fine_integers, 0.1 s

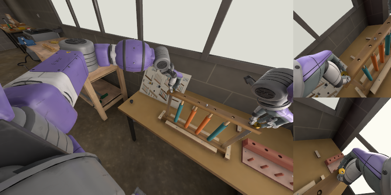R 533 -188 308, 0 0 -100, 47 -88 0, 17, tips 15 30 124, 23 60 124, 6 65 125, -10 43 56. L 534 190 308, 0 0 -100, -94 34 0, 15, tips 25 -27 124, 22 -58 126, 5 -56 124, -10 -43 55. Base. Head 37 44. Camera 86 49 666, 58 43 -70, 60 -80 0
53330,-18829,30825,-30461,-7588,7,1717,1470,3029,12362,2349,5971,12410,559,6520,12482,-1008,4329,5557,53370,18954,30800,-18080,25655,-17,1527,2520,-2678,12372,2231,-5805,12579,535,-5604,12428,-1000,-4272,5546,0,0,0,6382,7700

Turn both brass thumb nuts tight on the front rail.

53276,-19027,30839,-30474,-7516,33,249,2330,5844,11172,2153,4988,12053,584,4886,11812,-1007,4338,5559,53343,19079,30811,-17877,25807,-92,27,903,-5461,11276,2030,-3977,11773,491,-4586,11889,-998,-4259,5559,-4,4,1,6378,7700
